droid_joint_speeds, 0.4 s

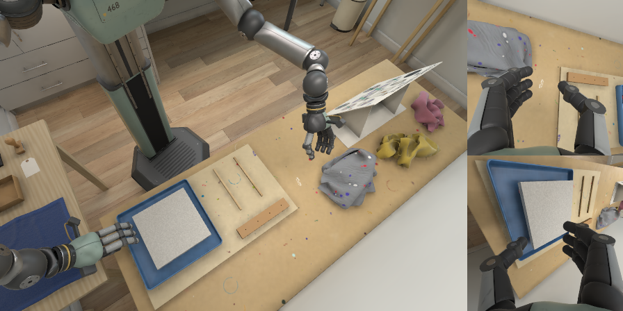R joints 44 75 -62 77 -61 30 17, 484 -453 996, 18 59 -79, 24 75 61, 59, tips 0 -39 145, 23 38 147, 0 38 146, -23 38 146. L joints 38 18 -17 67 -54 -43 148, 755 172 1014, 55 -32 -77, -25 -95 21, 42, tips 0 31 145, 23 -29 147, 0 -29 147, -23 -29 147. Torso joints 912. Camera 759 -347 1751, -26 38 -89, 76 65 5

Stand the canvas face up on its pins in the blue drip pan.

[0.01, 0.02, 0.01, 0.02, -0.02, 0.00, 0.01, 0.52, 0.000, 0.000, 0.000, 0.000, 0.000, 0.000, 0.000, 0.000, 0.000, 0.000, 0.000, 0.000, 0.00, 0.00, 0.00, 0.00, 0.00, 0.00, 0.00, 0.66, 0.000, 0.000, 0.000, 0.000, 0.000, 0.000, 0.000, 0.000, 0.000, 0.000, 0.000, 0.000, 0.000]
